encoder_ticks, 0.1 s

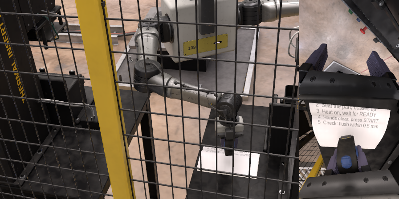R joints 93 21 -98 71 95 -84 -114, 635 -113 107, 0 0 -100, 28 96 0, 32. L joints 97 78 -87 109 94 -98 32, 439 451 188, 0 0 -100, 0 -100 0, 94. Torso joints 359. Base. Camera 1781 -600 1194, -80 15 -58, 24 97 -9
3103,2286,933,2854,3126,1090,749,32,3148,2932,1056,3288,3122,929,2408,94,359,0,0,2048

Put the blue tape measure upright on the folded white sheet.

3088,2285,931,2853,3115,1102,751,0,3148,2932,1056,3288,3122,929,2408,94,359,0,0,2048
